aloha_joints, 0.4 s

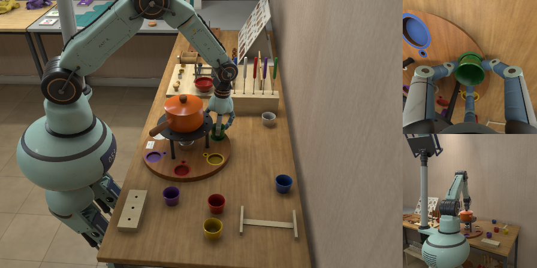R joints -18 41 99 -3 40 50, 459 150 61, -10 -4 -99, 86 -50 -7, 47, tips 0 -32 146, 28 16 146, -27 16 146. Torso joints 298. Base. Camera 518 -928 882, -9 78 -62, 100 9 -3
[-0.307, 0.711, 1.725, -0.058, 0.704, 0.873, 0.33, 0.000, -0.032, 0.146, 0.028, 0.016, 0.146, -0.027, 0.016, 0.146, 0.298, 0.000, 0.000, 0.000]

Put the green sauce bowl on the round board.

[-0.303, 0.738, 1.731, -0.060, 0.671, 0.871, 0.23, 0.000, -0.018, 0.141, 0.010, 0.006, 0.138, -0.011, 0.005, 0.139, 0.298, 0.000, 0.000, 0.000]
